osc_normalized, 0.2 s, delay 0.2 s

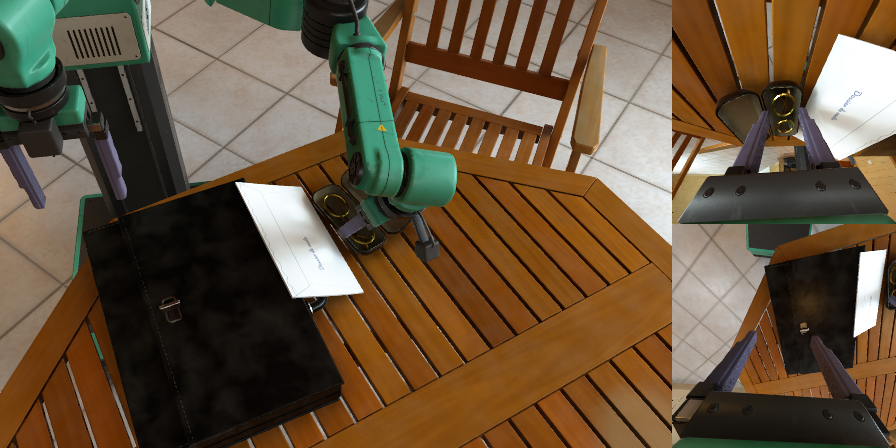R 475 68 980, 0 0 -100, 0 100 0, 80. L 400 418 765, -44 -24 -87, 48 -88 0, 42. Camera 1025 280 1556, -62 10 -78, 16 99 0

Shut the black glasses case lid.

[0.000, 0.000, 0.000, 0.000, 0.000, 0.000, -1.00, -0.014, 0.015, 0.079, 0.082, -0.051, 0.348, -0.04]
